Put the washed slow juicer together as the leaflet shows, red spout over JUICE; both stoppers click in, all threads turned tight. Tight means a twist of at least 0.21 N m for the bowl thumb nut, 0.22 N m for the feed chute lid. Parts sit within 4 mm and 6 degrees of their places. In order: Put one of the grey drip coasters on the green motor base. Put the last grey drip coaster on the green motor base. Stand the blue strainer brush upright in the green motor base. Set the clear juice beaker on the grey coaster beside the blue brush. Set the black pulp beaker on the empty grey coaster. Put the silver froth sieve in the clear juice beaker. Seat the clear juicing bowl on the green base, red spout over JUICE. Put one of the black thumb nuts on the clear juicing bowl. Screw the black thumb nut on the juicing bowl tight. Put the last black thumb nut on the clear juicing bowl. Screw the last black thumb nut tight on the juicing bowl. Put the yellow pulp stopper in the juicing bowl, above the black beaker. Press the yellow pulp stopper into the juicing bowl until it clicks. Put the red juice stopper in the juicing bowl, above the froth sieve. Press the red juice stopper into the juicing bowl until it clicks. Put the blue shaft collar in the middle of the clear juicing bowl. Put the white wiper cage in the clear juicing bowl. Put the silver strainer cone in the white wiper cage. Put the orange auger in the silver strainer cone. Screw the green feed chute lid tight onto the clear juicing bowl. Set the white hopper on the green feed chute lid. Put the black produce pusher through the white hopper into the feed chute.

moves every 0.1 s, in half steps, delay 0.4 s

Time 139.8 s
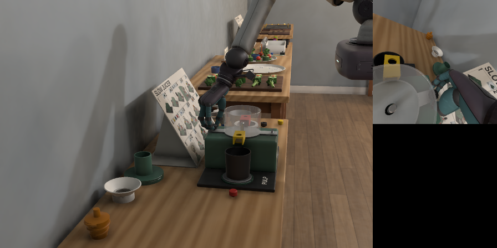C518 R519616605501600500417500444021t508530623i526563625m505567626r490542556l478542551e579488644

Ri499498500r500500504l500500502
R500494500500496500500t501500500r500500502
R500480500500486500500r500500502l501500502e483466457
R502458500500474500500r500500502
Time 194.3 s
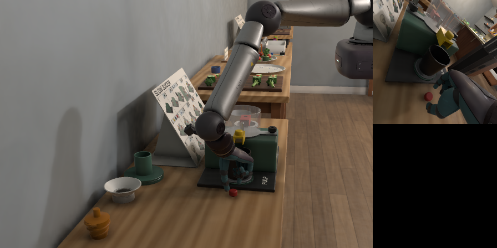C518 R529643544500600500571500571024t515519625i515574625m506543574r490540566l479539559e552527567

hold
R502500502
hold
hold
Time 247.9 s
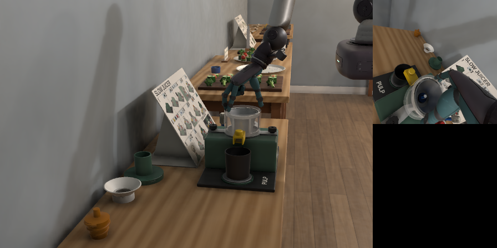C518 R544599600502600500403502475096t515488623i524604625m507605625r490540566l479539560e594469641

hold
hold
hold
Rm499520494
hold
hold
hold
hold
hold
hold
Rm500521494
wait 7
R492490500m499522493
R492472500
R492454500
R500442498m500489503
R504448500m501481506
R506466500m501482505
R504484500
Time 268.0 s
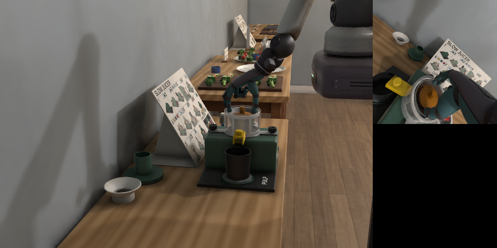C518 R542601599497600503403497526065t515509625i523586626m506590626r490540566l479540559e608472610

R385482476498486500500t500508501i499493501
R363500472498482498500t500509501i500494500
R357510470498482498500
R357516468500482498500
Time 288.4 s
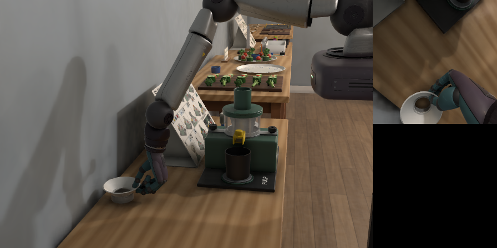C518 R460643545427568506568573494000t515538624i524551626m506552625r490540566l479539559e523517568

R590402549500504500500r500500497l500500498
R596404553500506500500l500500498
R598406553r500501497l500501498
R598408553500506500500
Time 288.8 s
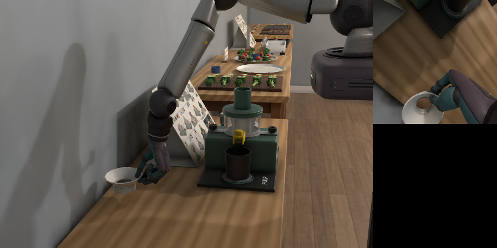C518 R463633546426567507567574493000t515539624i523550626m506552624r490540562l479539556e525506570

R598408553
R600410553500506500500r500501498l500501498
R600412553500506498500
R602414553500506498500
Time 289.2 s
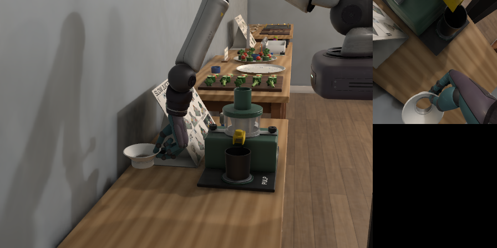C518 R477617554426567509567574492000t515539624i523550626m506552624r490540559l479540553e534487575

R602416555500506500500r499502499
R606418555
R608422557500506500500
R610426557500506500500
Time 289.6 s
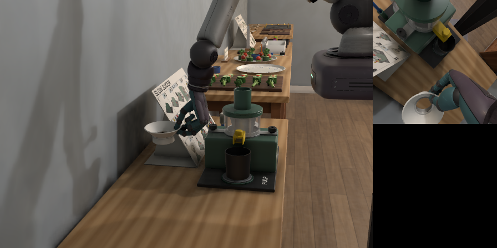C518 R493603563427567511566574490000t515539624i523550626m506552624r490541557l478541551e548471579

R610430559500506500500
R610432559500506500500
R612434561500506500500
R610438559500506500500e645458461
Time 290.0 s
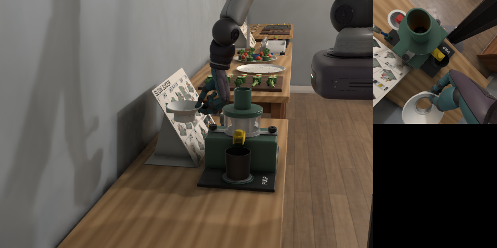C518 R510590572427567513566574487000t515539624i523550626m506552624r490543556l478541551e567457582

R606444557e634464448
R602448553500504500500e624470440
R596452549500504500500e616480438
R594454549500506500500e608486437
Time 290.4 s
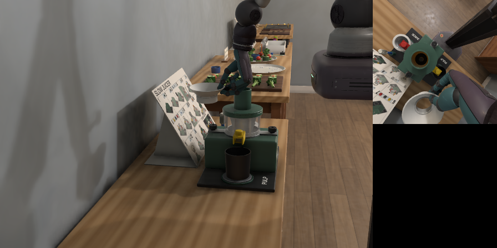C518 R527578581428567515566574485000t515539624i523550626m506552624r490543556l478541551e591449582

R577478542
R553518530502504500500
R528542515
hold
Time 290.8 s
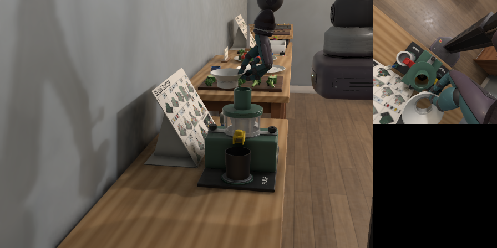C518 R544570590428568517566574483000t515539624i523550626m506552624r490543556l478541551e612443574

R504518502
R502506500
hold
hold
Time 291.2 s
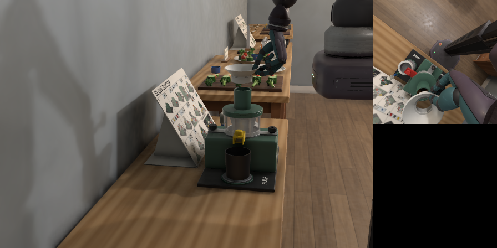C518 R554570596429567519565574482000t515539624i523550626m506552624r490543556l478541551e620443571

hold
hold
Rt502517494i498493497m500494498l500501500
hold
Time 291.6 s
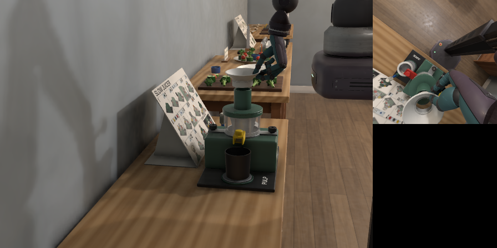C518 R554572596429568519565574482000t515539624i523550626m506552624r490543556l478541551e618444573

R500500498
hold
hold
hold
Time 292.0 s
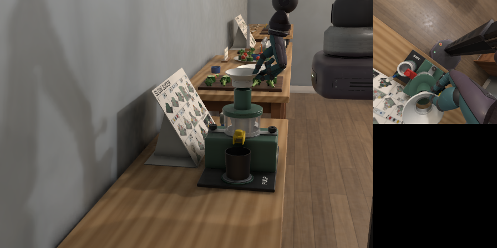C518 R554572596429568519565574482000t515539624i523550626m506552625r490543556l478542551e618444573

R506504500498500506500t502515494i498491497m499493496
R510508502496500512500
R514512502495500516500
R514514502495498518500
R514514502495498518500
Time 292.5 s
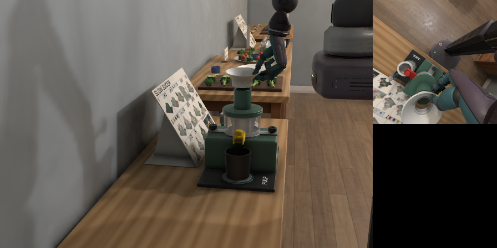C518 R554572596429568519565574482000t515540624i524551626m507553626r490543556l478542551e618444573

R512514500497500516500
R510514500496500512500
R504516500
R496512500t502517494i498493498
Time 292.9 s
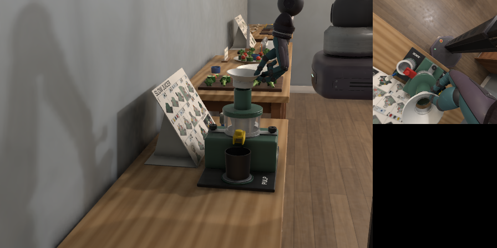C518 R555574596424563518560578481000t515539624i524550626m506552625r490543556l478542551e623446576

R488508502500500498500
R486504502500500490500
R486500502497500482500
R490500500495500476500
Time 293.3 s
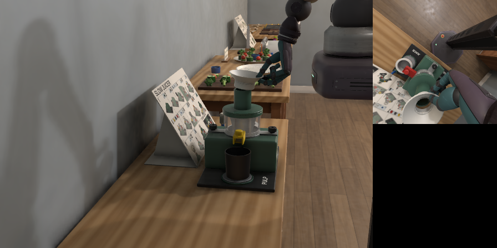C518 R557576596419557516554582479000t515539624i524550626m506552625r490543556l478542551e629450580

R492502500495500476500
R496508500495500482500
R498514500
R500514498
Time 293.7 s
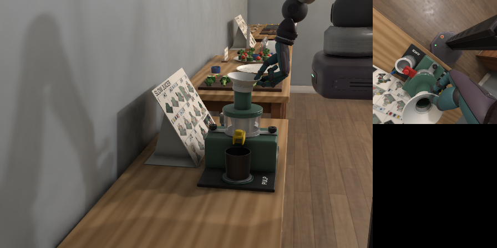C518 R555577596422560516557579479000t514539624i524549625m506552625r490543556l478542551e624449582

hold
hold
hold
hold
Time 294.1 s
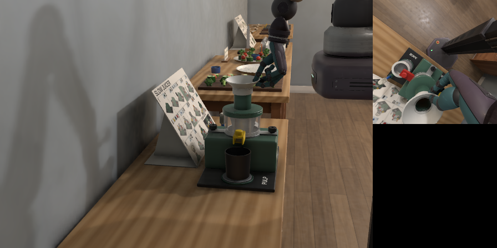C518 R554579597429569514565572477000t514539624i524549625m506552625r490543556l478542551e619449583

Rt501509497i499497499m500496498
Rt499500500i500501500m500499500
Rt500498500i500502501m500502500
Rt500496500i501505501m500505500
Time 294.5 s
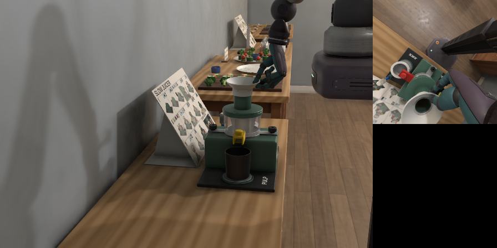C518 R554580596429569514565572476000t515539624i524549625m506552625r490543556l478542551e618450584

Rt500491499i501514500m500511499r500499502l500499501
Rt501489499i499517498m500510500r501497504l501498505
Rt501494500i499514498r500499505l500499503
Rt501499501i499506500r500499503l501498505
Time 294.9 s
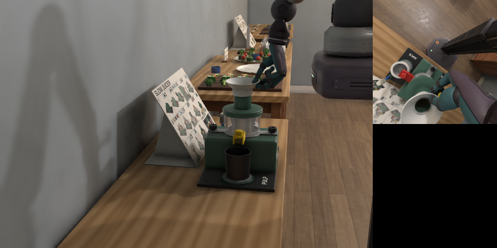C518 R554580596429569514565572477000t514536625i524550626m507553625r490543556l478542551e618450584

R510490500i500500501r500501504l500500503
R524476495t500502500
R532456493r500501503l500500502
R530438493r500500502
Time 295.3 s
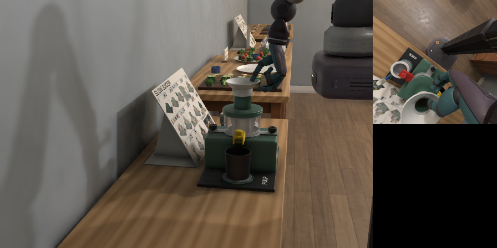C518 R554580596429569514565572477023t515527624i523566624m507564625r490541560l478541554e618450584

R508442496
R480462503r500499501l501500501
R466486505r500499501
R472498505500500500500
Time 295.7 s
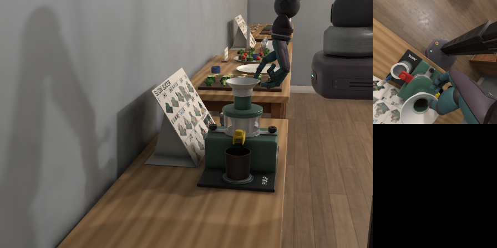C518 R557576596429569514565572477020t515529624i523565625m507564625r490542564l478540558e622448580

Rr500499501l500499501
hold
hold
R500500500
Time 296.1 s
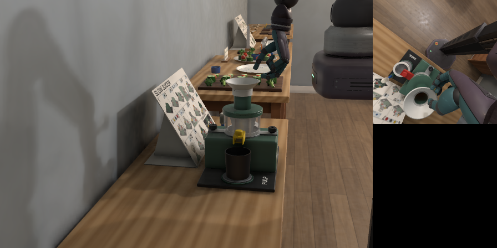C518 R555570596429569514566572477020t515529624i523565625m507564625r490541565l479540559e626446574

hold
B500499500
B499494500
B498485500
B496473500
B495462500
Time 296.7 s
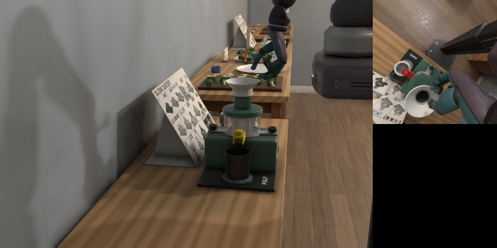C518 R554570596429569514566572477020t515530624i523565625m507564625r490540566l478539560e625446575

B493452500
B492445500
B491439500
B491435501
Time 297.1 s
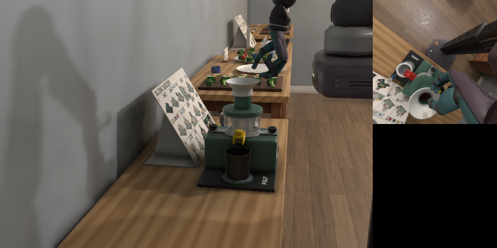C518 R556570601429569514566572477020t515530624i523565625m507564625r490540566l478539560e627446581

B491433501
B491432500
B491434500
B491438500
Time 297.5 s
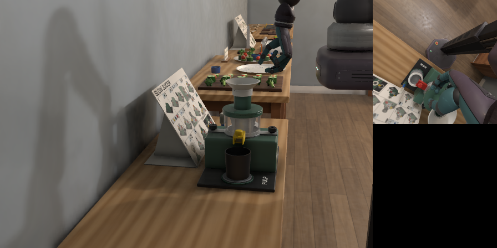C518 R565570623429569514566572477020t515530624i523565625m507564625r490540566l478539560e635446602

B492444500
B493451500
B494459500
B496469500
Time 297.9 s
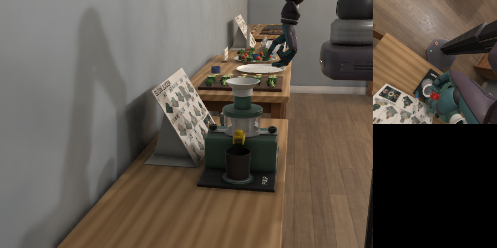C518 R575570650429569514566572477020t515530624i523565625m507564625r490540566l478539560e646446628

B497480500
B499491500
hold
hold
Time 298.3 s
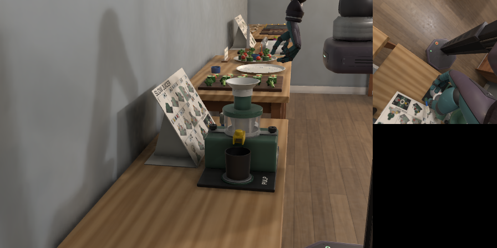C518 R584570670429569514566572477020t515530624i523565625m507564625r490540566l478539560e654446648

hold
hold
hold
hold
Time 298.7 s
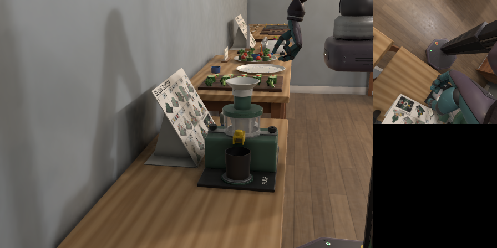C518 R586570675429569514566572477020t515530624i523565625m507564625r490540566l478539560e656446653

hold
R486504506506490498500t500495500i500505500m500506500
R472508515512478498500t500489500i500510500m500511500
R457512523518466495500
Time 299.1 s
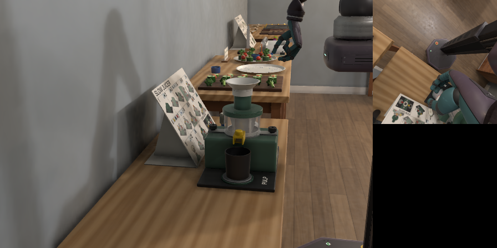C518 R585570674429569514566572477020t515530624i523565625m507564625r490540566l478539560e656446653

R449514528520460493500
R445516530524458493500
R443516530524458493500
R443516530524456493500
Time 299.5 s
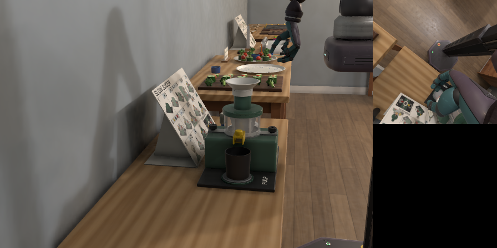C518 R583571676429569512568572484033t515523624i523571625m507571625r490540566l478539560e654446655

R443516530524456493500
R443516528524456493500
R443516528524456493500
R441516528524456493500
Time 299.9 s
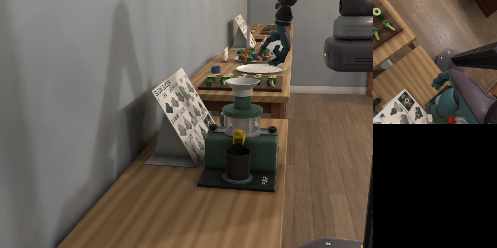C518 R574573680430571504571570509041t515519624i523575625m507575625r490540566l478539560e646448661

R443516530524458493500
R443516530526458493500
R443516530526458493500
R443516528524456493500
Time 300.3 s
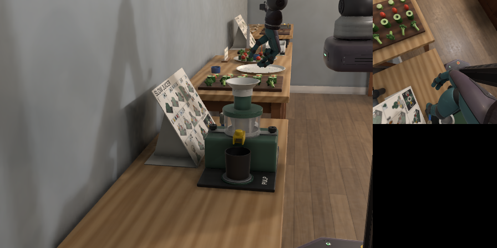C518 R565576685433574496568564535041t515519624i523575625m507575625r490540566l478539560e637451667

R443516528524456493500
R443516528524456493500
R443516528524456493500
R443518528524456493500
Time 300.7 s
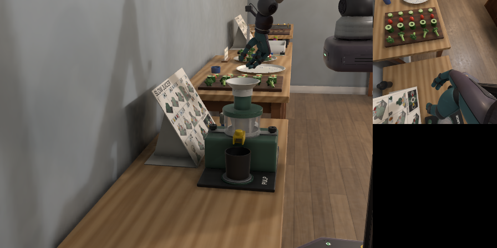C518 R556579689437577490559555559041t515519624i523575625m507575625r490540566l478539560e628455671

R443520528524456493500
R443522528524456493500
R443522528524456495500
R443524528524456495500
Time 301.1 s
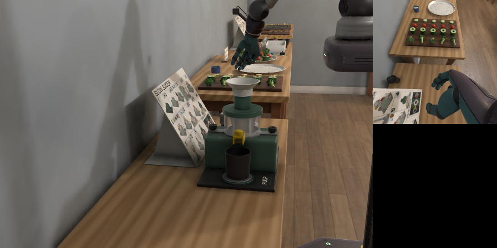C518 R546582694443581485544545578041t515519624i523575625m507575625r490540566l478539560e621459675

R443526526526456495500
R443528526526458493500
R443532526524458493500e461546521
R443532526524456493500e463548521
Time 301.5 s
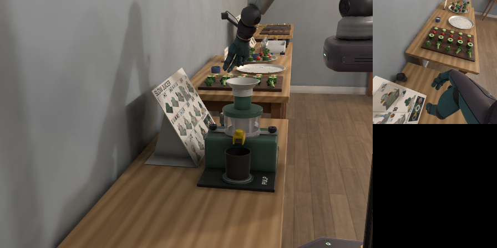C518 R537586698450585483524532592041t515519624i523575625m507575625r490540566l478539560e614465678

R443534528524456493500e465550521
R443536528524456493500
R443538526524456495500
R443538526524456495500
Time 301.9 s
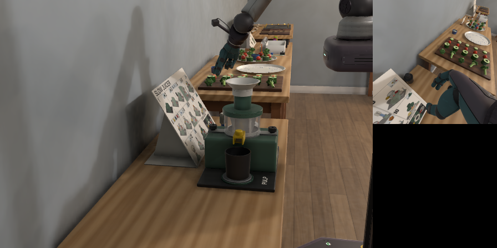C518 R528591703458589484502519598041t515519624i523575625m507575625r490540566l478539560e607471680

R443538526524456495500
R443538524524458493500
R443538524524458493500
R443538526526456493500
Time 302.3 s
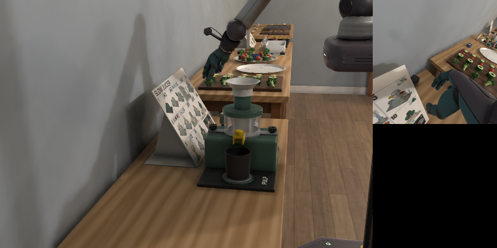C518 R519597707465593486478507597041t515519624i523575625m507575625r490540566l478539560e601479683

R443538526524456493500
R445538526524456495500
R443538524524456495500
R445538526524456495500
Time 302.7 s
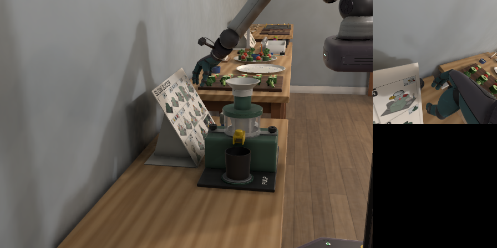C518 R509604712472595490455496589041t515519624i523575625m507575625r490540566l478539560e595487685

R443538524524456493500
R445538524524456493500
R445538524524458493500
R451534521522462495500
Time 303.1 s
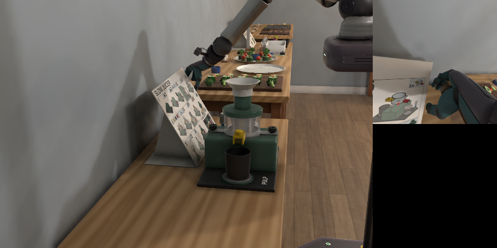C518 R500610716477597497434487574041t515519624i523575625m507575625r490540566l478539560e589496686

R459530519520466495500
R472518513
R486510504508488500500
R496502500
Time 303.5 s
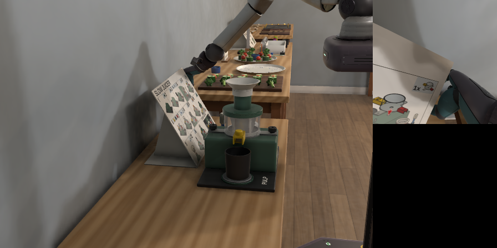C518 R491617721481598504418482554041t515519624i523575625m507575625r490540566l478539560e584507686

hold
hold
hold
hold
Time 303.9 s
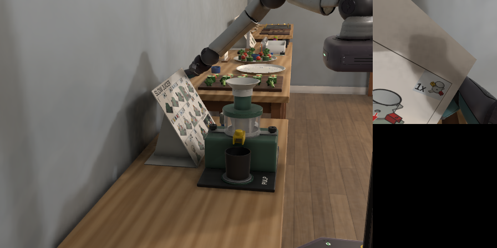C518 R486620723482598509411480542041t515519624i523575625m507575625r490540566l478539560e582516685

hold
R502496496
hold
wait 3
R502518500
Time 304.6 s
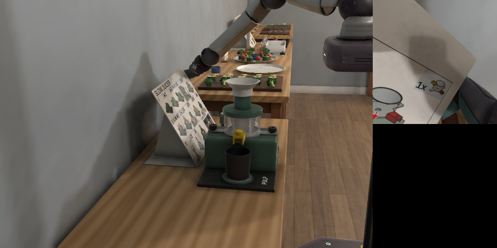C518 R486620723481598509411479542041t515519624i523575625m507575625r490540566l478539560e583516686

R502536500
R502552500
R502552500
R502542500
R504530498
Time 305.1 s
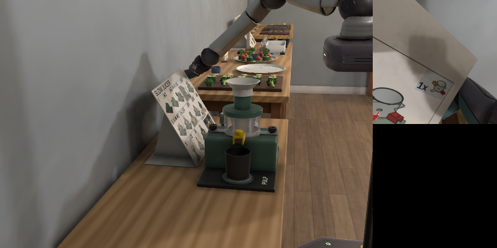C518 R486621723481598509412479542041t515519624i523575625m507575625r490540566l478539560e583516686

R502516498
R502508498
hold
hold
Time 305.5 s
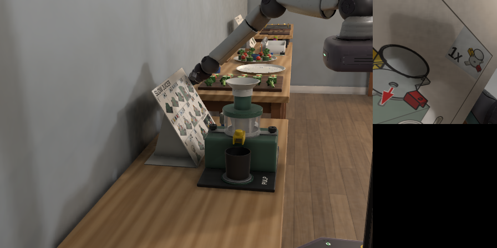C518 R486629723481598509411479542041t515519624i523575625m507575625r490540566l478539560e583524686

hold
Rt500505500i500495500m500495500
hold
Rt500505500i500495500
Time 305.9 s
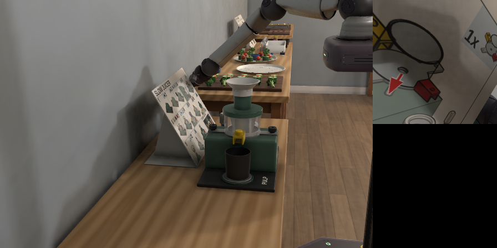C518 R486631723481598509411479542041t515519624i523575625m507575625r490540566l478539560e583527686

Rt500504500i500495500m500495500
Rt500504500i500495500m500495500
Ri500495500
Rt500504500i500495500m500495500
Rt500501500i500495500m500495500
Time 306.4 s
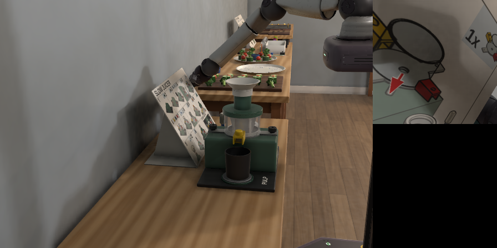C518 R486631723481598509411479542031t515524624i523569625m507570625r490540566l478539560e583527686

Ri500499500m499500500
Rt500508498i499497499m499498499r500500499l501500499
Rt501517495i499494497m499495497r500500497l501500497
Rt502521494i499490497m500491497
